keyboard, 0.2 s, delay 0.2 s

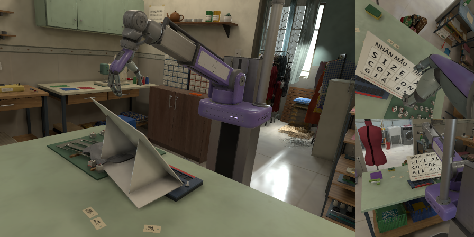R -165 149 888, 30 90 30, -74 42 -52, 76, tips 15 1 122, 21 90 122, 4 94 123, -12 93 120, -28 90 104. Base. Camera 518, 2 27 96, 100 -8 0

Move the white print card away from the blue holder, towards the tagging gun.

> a22 f24 s18 i3 l4 x25 thumb 0 3 0 middle 0 -4 0 little 0 -1 0
